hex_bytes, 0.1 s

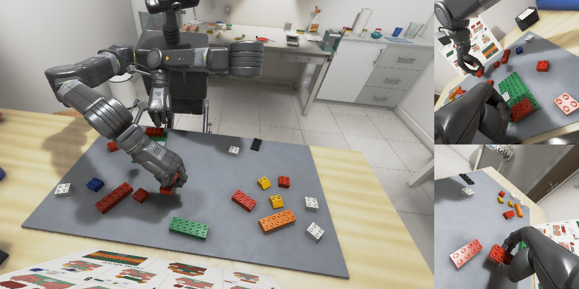R -106 452 342, 0 100 0, 98 0 -21, 27, tips 15 25 124, 23 67 125, 7 67 125, -10 43 56, -22 41 51. L -193 464 602, 0 100 0, -1 0 100, 0, tips 21 -44 81, 17 -47 124, 6 -43 75, -10 -40 66, -22 -39 60. Base. Camera 525, 4 68 74, 100 -5 0

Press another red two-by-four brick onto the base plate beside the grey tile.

800800800800800800DE6800800800800800800800800800800800800800800800800800800800800800FFF800800800800800800800800800800800800800800800800800800
